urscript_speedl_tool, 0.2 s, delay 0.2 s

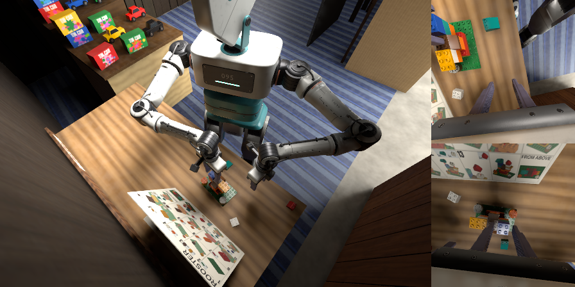R -48 830 374, 0 100 0, -68 0 74, 51. L 150 855 339, 0 100 0, 74 0 67, 52. Base. Camera 938, -4 84 54, 100 4 0

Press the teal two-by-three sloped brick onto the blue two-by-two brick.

speedl(in_tool([0.007, 0.012, -0.105, 0.00, 0.00, 0.00]), a=5) # right
rq_move(153) # right
speedl(in_tool([0.077, -0.007, 0.013, 0.00, 0.00, 0.68]), a=5) # left
rq_move(152) # left
set_base([0.000, 0.000, 0.00])
